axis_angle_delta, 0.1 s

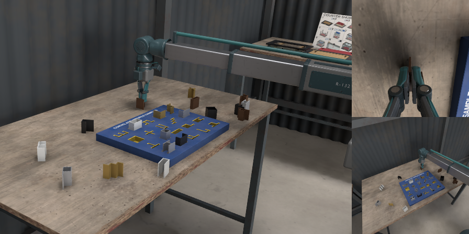R 983 150 895, 0 0 -100, -100 4 0, 2. Base. Camera -9 1518 1465, 48 -80 -36, -84 -54 6

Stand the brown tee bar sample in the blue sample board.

position: -1.2 1.4 3.6; rotation: 0.00 0.00 1.00 2.5; gripper: 0.0
